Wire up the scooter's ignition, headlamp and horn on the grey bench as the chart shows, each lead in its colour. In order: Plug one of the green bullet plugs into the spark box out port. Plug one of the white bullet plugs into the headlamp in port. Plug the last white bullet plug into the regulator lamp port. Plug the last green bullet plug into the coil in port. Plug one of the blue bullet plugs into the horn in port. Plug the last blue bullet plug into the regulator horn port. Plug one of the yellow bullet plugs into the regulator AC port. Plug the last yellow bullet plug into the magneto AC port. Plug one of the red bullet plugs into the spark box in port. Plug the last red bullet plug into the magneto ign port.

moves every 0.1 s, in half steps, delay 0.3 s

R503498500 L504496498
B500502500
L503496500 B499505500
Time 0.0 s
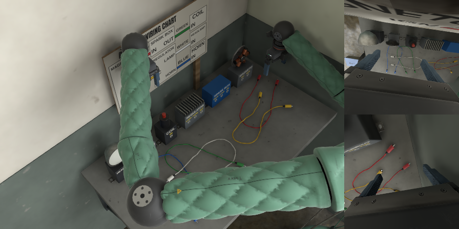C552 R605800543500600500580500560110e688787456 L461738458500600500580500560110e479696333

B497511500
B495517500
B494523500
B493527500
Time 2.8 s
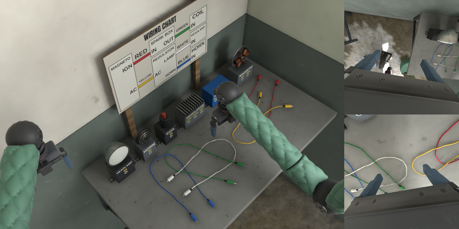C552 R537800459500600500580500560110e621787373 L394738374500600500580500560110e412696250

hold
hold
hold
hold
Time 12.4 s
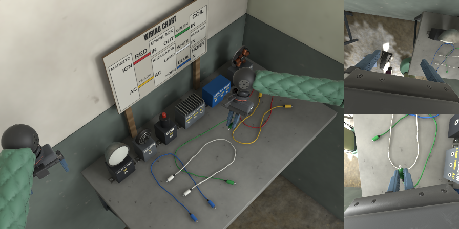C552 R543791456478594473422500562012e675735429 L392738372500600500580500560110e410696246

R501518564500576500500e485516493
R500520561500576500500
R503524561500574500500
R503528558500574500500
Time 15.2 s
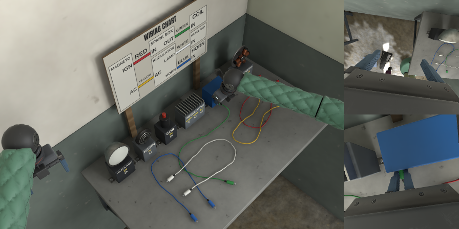C552 R535813507476594526574500568012e654751422 L393738372500600500580500560110e410696247

hold
hold
R500494500502500501500
R502494497500500500500
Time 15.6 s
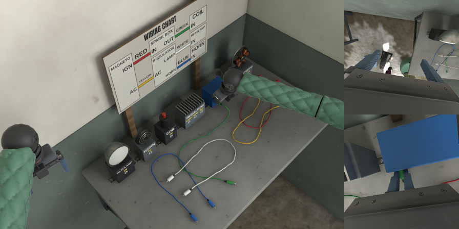C552 R535813507477594526574500567012e654750422 L392738373500600500580500560110e410697247

R504494495
hold
hold
R504494495499500502514
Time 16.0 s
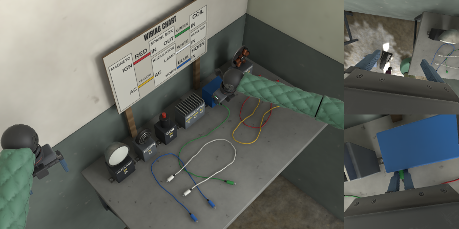C552 R535813506477594526574499567012e655750422 L392738372500600500580500560110e410696247

hold
hold
hold
R504496498
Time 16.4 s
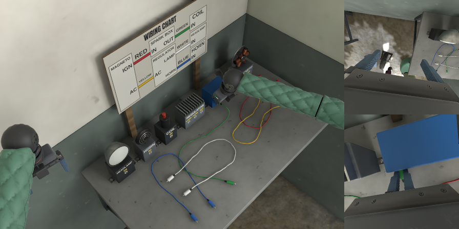C552 R535813506477594526574500567012e655751422 L392738372500600500580500560110e410696246

R508482493
R512464481500496500500
R503454454500486500500
R486454428500474500500
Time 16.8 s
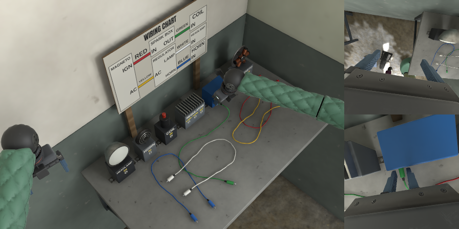C552 R536813506476594526574500567026e656750422 L392738372500600500580500560110e410696246

R457472405500460500500
R438492398500452500500e471502505
R427502392498446499500
R428502395500446500500
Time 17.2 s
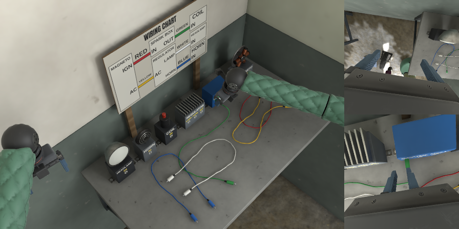C552 R535805497474594523567500574026e661749422 L392738372500600500580500560110e410696246

R428504390500446500500
R431502390500446500500
R433500394499446502500
R431500390499446502500
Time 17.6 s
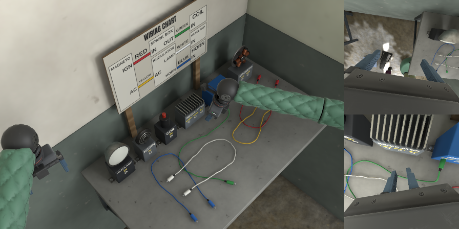C552 R520804475468594513535499594026e657750422 L392738372500600500580500560110e410696247

R431502390498446499500
R431502390498446499500
R433502391500446500500
R434504392500448500500
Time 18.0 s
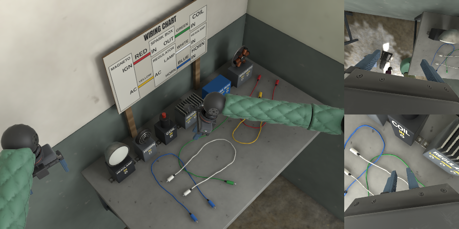C552 R505805452465594499496499600026e648752422 L392738372500600500580500560110e410696246

R439508399500448500500
R450516412499454502500
R464522436499464502500
R477520459500474500500
